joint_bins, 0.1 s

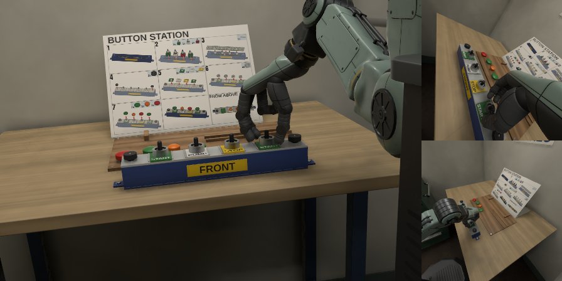R joints 6 -8 122 26 -86 -41, 481 63 67, 0 0 -100, 77 64 0, 42, tips 19 26 149, 31 87 150, 8 87 150, -14 48 79. Torso joints 746. Base. Camera -371 326 331, 94 -16 -29, -19 -98 -7

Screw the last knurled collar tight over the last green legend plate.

128 128 128 128 128 128 81 128 130 128 128 125 128 128 125 128 127 128 129 128 128 128 128
